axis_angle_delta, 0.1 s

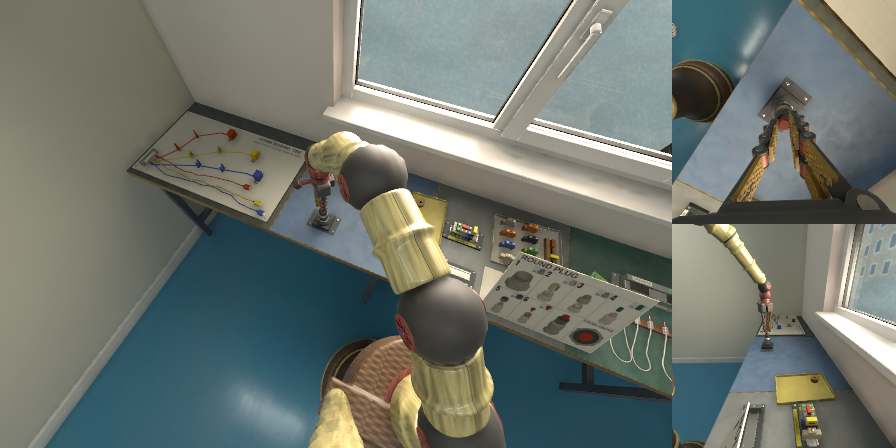R 526 502 141, 0 0 -100, 75 66 0, 17. Camera 38 226 1050, 42 19 -89, 41 -91 0

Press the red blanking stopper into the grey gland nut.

position: 0.0 -0.1 -1.0; gripper: 0.9
